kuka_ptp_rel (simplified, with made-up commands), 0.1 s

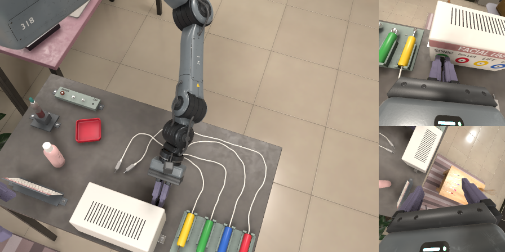R joints 47 115 -53 144 -46 -3 -113, 344 -396 1026, 47 14 -87, 78 -53 34, 94. L joints 41 18 -74 76 -26 -9 -138, 508 -117 764, 28 -76 -59, -94 -35 0, 11. Torso joints 727. Base. Camera 772 -317 1833, -29 37 -88, 76 64 2

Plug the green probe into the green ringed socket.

L: PTP_REL {A1 0.09, A2 -0.12, A3 0.01, A4 -0.07, A5 -0.21, A6 -0.17, A7 0.19}
L: GRIP(0.0)
SET_base({forward -0.1, left 0.1, turn_left 0.04})
